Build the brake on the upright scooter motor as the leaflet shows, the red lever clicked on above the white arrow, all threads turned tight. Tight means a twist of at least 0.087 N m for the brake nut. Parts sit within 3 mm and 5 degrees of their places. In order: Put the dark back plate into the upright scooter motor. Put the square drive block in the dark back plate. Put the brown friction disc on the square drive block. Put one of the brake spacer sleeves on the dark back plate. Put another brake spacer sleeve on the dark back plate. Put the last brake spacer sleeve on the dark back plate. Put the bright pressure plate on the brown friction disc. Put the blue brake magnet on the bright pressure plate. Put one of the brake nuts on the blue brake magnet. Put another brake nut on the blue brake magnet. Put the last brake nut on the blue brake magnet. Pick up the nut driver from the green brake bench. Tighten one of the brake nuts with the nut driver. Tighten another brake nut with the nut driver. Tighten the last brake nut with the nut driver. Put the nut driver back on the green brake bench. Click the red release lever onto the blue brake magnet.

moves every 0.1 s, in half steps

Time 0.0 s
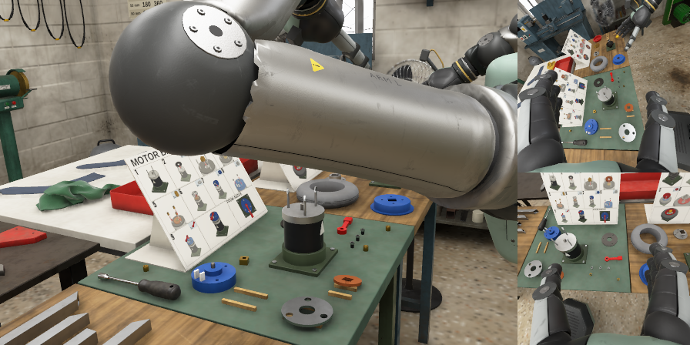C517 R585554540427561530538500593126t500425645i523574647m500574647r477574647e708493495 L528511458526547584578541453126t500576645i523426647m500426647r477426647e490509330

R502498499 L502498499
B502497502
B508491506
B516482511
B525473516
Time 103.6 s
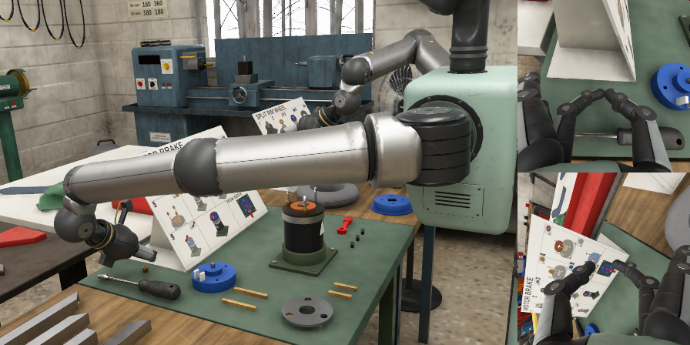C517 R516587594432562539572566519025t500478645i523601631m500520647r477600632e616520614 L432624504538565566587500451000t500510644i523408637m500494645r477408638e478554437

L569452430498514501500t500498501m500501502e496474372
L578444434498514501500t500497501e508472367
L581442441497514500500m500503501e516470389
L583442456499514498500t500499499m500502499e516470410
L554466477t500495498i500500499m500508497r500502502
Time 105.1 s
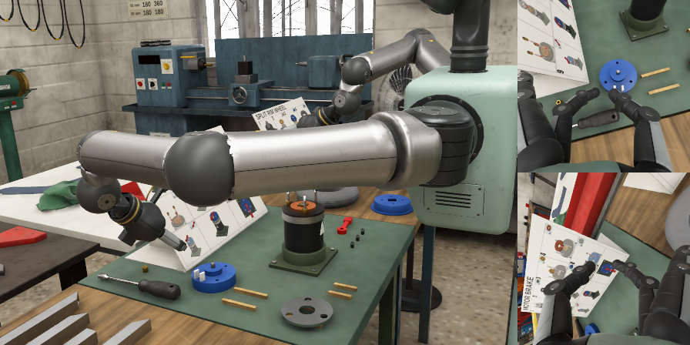C517 R516587594432562540572566519025t500478645i523601631m500520647r477600632e616519614 L452608487543570558569517429012t500516645i523402632m500486646r477402633e483544399

L484502500517544541500t500507500i500496497
L482506510515546542500i500498498m500497500
L482508516515546542500r500499499
L485508516515548542500
L485508516515550542500i500497497
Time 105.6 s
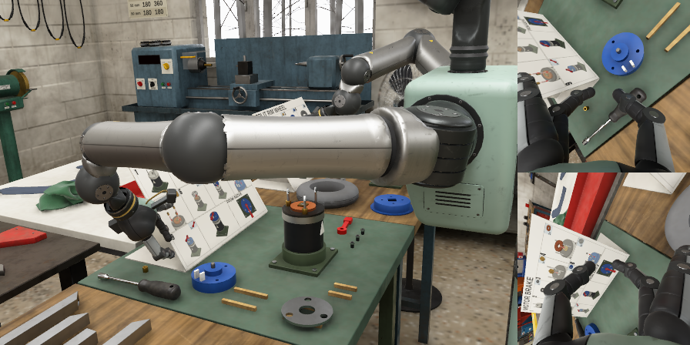C517 R516587594432562540572566519025t500478645i523601631m500520647r477600632e616519614 L447611489537578551514549414026t500523645i523401632m500479646r477398629e481539406

L485510516514550541500
L485510516512550539500e497472539
L483510517511550538500e497474542
L486508517510552536500
L486510517510554536500
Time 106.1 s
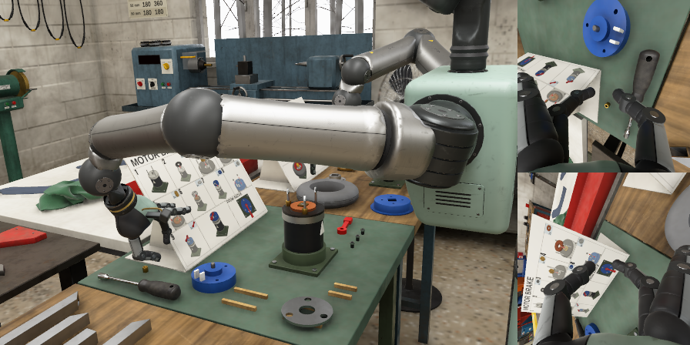C517 R516587594432562540572566519025t500478645i523601631m500520647r477600632e616519614 L442614494531585543455553428026t500523645i523400631m500479646r477398629e480532415

L486508517510552536500
L486508517509554535500
L486510517507556533500
L486510517506556532500
L486510517506556532500e501496544
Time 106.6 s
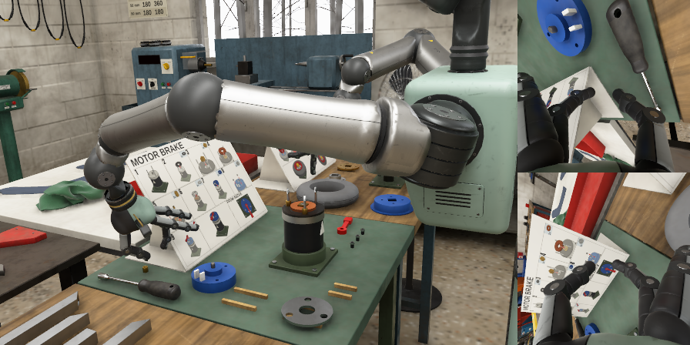C517 R516587594432562540572566519025t500478645i523601631m500520647r477600632e616519614 L437617499524590535413536467026t500523645i523400631m500479646r477398629e480528426

L487510519506558532500e499506543
L486510517505558530500e499512545
L486510517503558529500e502510551
L487510519502558527500e503508550
L487512519499560527500e503512550
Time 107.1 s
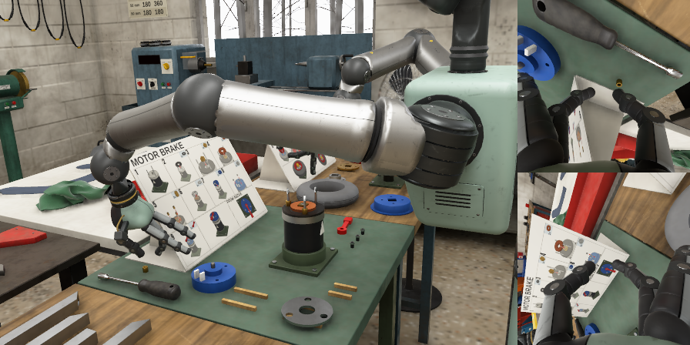C517 R516587594432562540572566519025t500478645i523601631m500520647r477600632e616519614 L432621504517595527403511521026t500523645i523400631m500479646r477398629e480529437

L486512520499556524500e504518554
L484514524500548518500e506522560
L482516528499526511500e508526562
L485514526e510528558
L492506515e507522539
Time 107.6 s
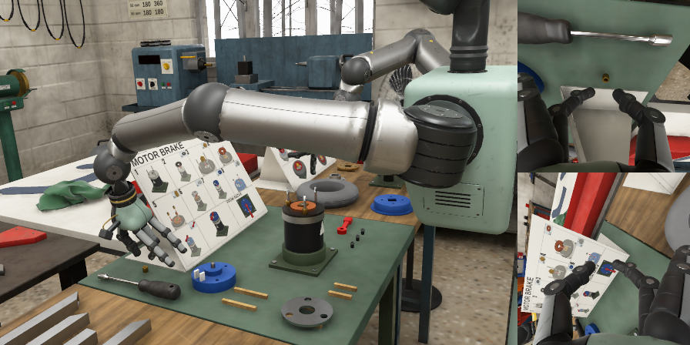C517 R516587594432562540572566519025t500478645i523601631m500520647r477600632e616519614 L427625511513597522412501547026t500523645i523400631m500479646r477398629e482534451

L500502503501500502500
hold
hold
hold
hold
L502498499
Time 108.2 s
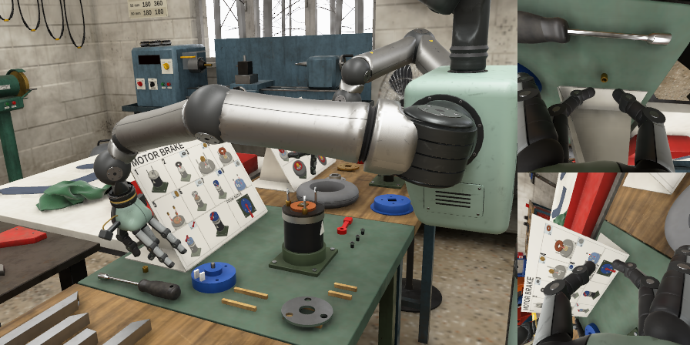C517 R516587594432562540572566519025t500478645i523601631m500520647r477600632e616519614 L427625511512597523412500547026t500523645i523400631m500479646r477398629e482535451

hold
hold
L503518495
L503536495
L503542495
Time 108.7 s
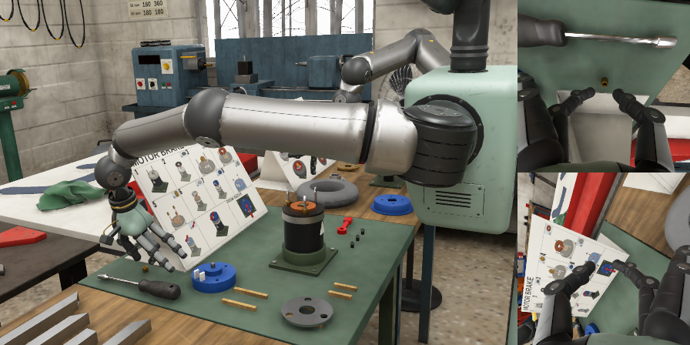C517 R517587594432562540572566519025t500478645i523601631m500520647r477600632e616519614 L427628511512597523412500547026t500523645i523400631m500479646r477398629e481538452

L503530497
L503518497500500500500
hold
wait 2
Lt500499500i500498498m500501500
Lt500496500m500504500
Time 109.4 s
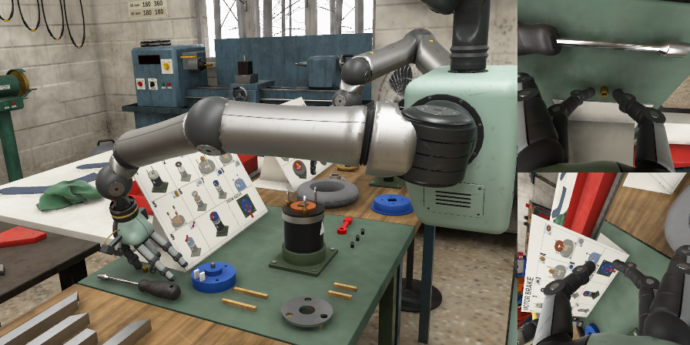C517 R516587594432562540572566519025t500478645i523601631m500520647r477600632e616519614 L427633511512597523412500547025t500522645i523400631m500479646r477398629e481540452

hold
Lt500496500i500497497m500504500
Lt500496500m500504500
Lt500496500m500504500
Lt500496500m500504500
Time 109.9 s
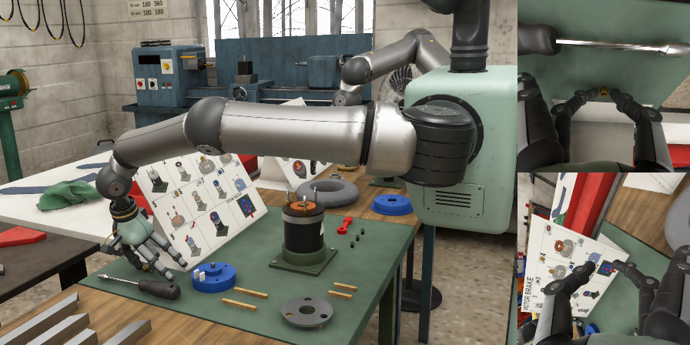C517 R516587594432562540572566519025t500478645i523601631m500520647r477600632e616519614 L427633511512597523412500547015t500518645i523401632m500485646r477398629e481540452

Lt500496500m500504500
Lt500496500m500504500
Lt500496500m500505500
Lt500499500i500497497m500503499r500500501
Lt500496498i500499499m500508496r500502502
